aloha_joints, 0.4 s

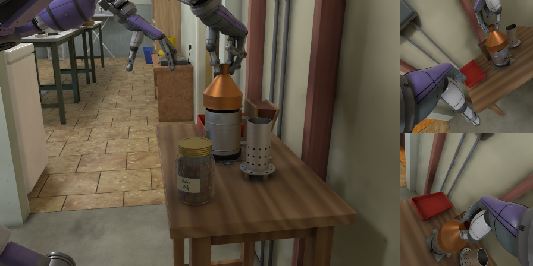R joints 130 -18 -93 69 -119 69 -115, 513 280 207, 0 0 -100, 87 49 0, 16, tips 15 29 124, 24 61 125, 6 59 125, -10 43 56. L joints -15 52 68 125 77 -74 -1, 343 473 184, 0 0 -100, -100 0 0, 96, tips 15 9 124, 21 -102 125, 4 -103 125, -12 -104 122. Torso joints 262. Base. Camera 385 -576 343, 8 95 -32, 100 -8 0
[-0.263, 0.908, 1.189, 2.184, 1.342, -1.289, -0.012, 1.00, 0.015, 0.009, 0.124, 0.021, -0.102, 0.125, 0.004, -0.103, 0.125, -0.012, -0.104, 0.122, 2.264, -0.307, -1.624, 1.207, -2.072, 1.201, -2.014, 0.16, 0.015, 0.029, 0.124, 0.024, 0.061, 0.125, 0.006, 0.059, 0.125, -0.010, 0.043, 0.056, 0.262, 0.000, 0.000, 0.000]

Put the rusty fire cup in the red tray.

[-0.210, 1.104, 0.997, 2.284, 1.172, -1.232, 0.366, 0.78, 0.015, -0.004, 0.124, 0.021, -0.091, 0.126, 0.004, -0.093, 0.125, -0.012, -0.090, 0.122, 2.363, -0.140, -1.548, 1.464, -2.009, 1.311, -1.958, 0.00, 0.017, 0.045, 0.120, 0.022, 0.053, 0.122, 0.006, 0.053, 0.122, -0.010, 0.042, 0.056, 0.262, 0.000, 0.000, 0.000]
